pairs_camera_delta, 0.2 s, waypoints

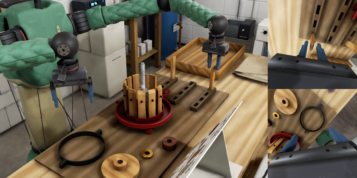R -211 43 1027, 4 87 49, -98 13 -15, 110. L 384 -109 1410, 4 87 49, -81 -26 53, 30. Camera 1629, -3 -87 -49

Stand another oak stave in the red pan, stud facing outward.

R: position x=+0 y=+0 z=+0 | L: position x=+0 y=+14 z=+7
